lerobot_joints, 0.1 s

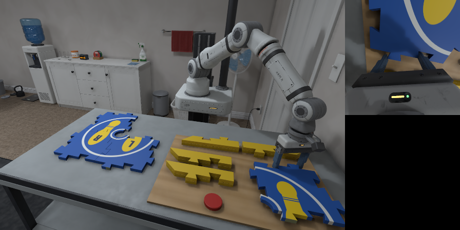R joints -39 54 73 -1 52 -161, 578 414 35, 1 -1 -100, 34 -94 1, 83. Torso joints 531. Base. Camera 1198 147 502, -86 -24 -45, -27 96 0
{"j1.pos": -38.9, "j2.pos": 54.3, "j3.pos": 73.4, "j4.pos": -0.8, "j5.pos": 52.3, "j6.pos": -160.5, "grip.pos": 76, "t1.pos": 531.5, "forward.pos": 0.0, "left.pos": 0.0, "turn_left.pos": 0.0}

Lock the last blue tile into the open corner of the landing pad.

{"j1.pos": -38.9, "j2.pos": 53.7, "j3.pos": 73.3, "j4.pos": -0.8, "j5.pos": 53.0, "j6.pos": -160.6, "grip.pos": 67, "t1.pos": 531.6, "forward.pos": -0.1, "left.pos": 0.0, "turn_left.pos": 0.0}
